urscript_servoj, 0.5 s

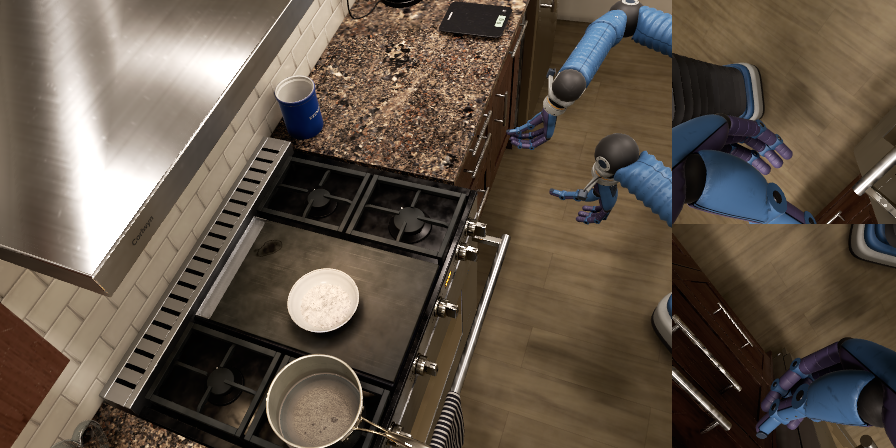R joints 56 80 -35 122 69 -90 -108, 656 -575 892, 74 -46 -49, -35 35 -87, 4, tips 15 32 144, 23 52 142, 6 52 142, -10 53 138. L joints 115 12 -84 88 -74 89 27, 735 -198 1023, 38 -59 -71, 51 -51 69, 87, tips 15 10 141, 23 -92 142, 6 -93 142, -11 -94 137. Torso joints 207. Camera 1418 565 2310, -9 -61 -79, -92 36 -17
servoj([0.9784, 1.3984, -0.6101, 2.1267, 1.1975, -1.5775, -1.8869]) # right
rq_move(245) # right
set_thumb([0.015, 0.032, 0.144]) # right
set_index([0.023, 0.052, 0.142]) # right
set_middle([0.006, 0.052, 0.142]) # right
set_ring([-0.010, 0.053, 0.138]) # right
servoj([2.0015, 0.2180, -1.4737, 1.5317, -1.2976, 1.5618, 0.4634]) # left
rq_move(64) # left
set_thumb([0.015, 0.010, 0.141]) # left
set_index([0.023, -0.092, 0.142]) # left
set_middle([0.006, -0.093, 0.142]) # left
set_ring([-0.011, -0.094, 0.137]) # left
set_torso([0.207])

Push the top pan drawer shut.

servoj([0.9999, 1.4141, -0.5820, 2.1876, 1.2946, -1.6354, -1.8340]) # right
rq_move(224) # right
set_thumb([0.015, 0.028, 0.144]) # right
set_index([0.023, 0.056, 0.142]) # right
set_middle([0.006, 0.056, 0.142]) # right
set_ring([-0.010, 0.056, 0.138]) # right
rq_move(63) # left
set_ring([-0.011, -0.093, 0.137]) # left
